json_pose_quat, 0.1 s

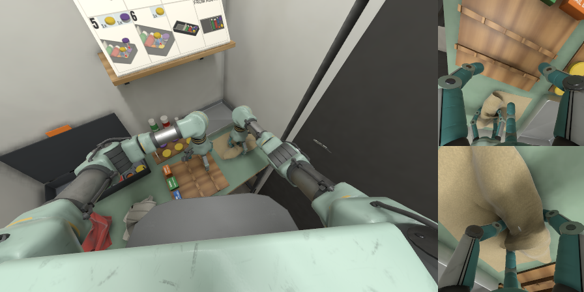R 587 -152 818, 0 0 -100, -83 55 0, 47, tips 0 -17 147, 49 28 147, -18 10 147. L 472 41 904, 0 0 -100, 20 98 0, 104, tips 0 60 147, 52 -30 147, -52 -30 147. Base. Head -5 55. Camera 100 -6 1532, 57 -5 -82, -9 -100 0
{"right": {"position": [0.587, -0.152, 0.818], "rotation": [0.000, 0.474, -0.880, 0.000], "gripper": 0.047, "thumb": [0.000, -0.017, 0.147], "index": [0.049, 0.028, 0.147], "middle": [-0.018, 0.010, 0.147]}, "left": {"position": [0.472, 0.041, 0.904], "rotation": [0.000, -0.099, -0.995, 0.001], "gripper": 0.104, "thumb": [0.000, 0.060, 0.147], "index": [0.052, -0.030, 0.147], "middle": [-0.052, -0.030, 0.147]}, "base": [0.000, 0.000, 0.000], "head": [-0.087, 0.959]}

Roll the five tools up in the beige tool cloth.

{"right": {"position": [0.587, -0.153, 0.817], "rotation": [0.001, 0.474, -0.881, 0.000], "gripper": 0.029, "thumb": [0.000, -0.010, 0.146], "index": [0.048, 0.028, 0.147], "middle": [-0.013, 0.007, 0.146]}, "left": {"gripper": 0.105, "middle": [-0.052, -0.030, 0.146]}}
